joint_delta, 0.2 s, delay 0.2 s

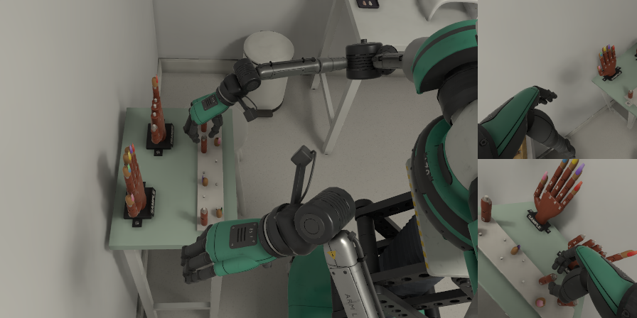R joints 31 44 -30 95 45 -61 6, 559 -250 80, 2 -3 -100, 94 34 1, 24, tips 15 28 124, 23 68 125, 6 67 125, -10 40 66, -21 39 59. L joints 72 55 -39 119 62 -101 47, 477 218 375, 0 0 -100, -100 0 0, 96, tips 15 12 123, 21 -106 124, 4 -106 125, -13 -107 122, -28 -104 102. Torso joints 293. Base. Camera 494 484 1023, -3 -58 -82, -100 -5 7

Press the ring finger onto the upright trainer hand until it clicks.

R497497498493497508498490t500504499i500498500m500497499r500501499l500500499 B500500500
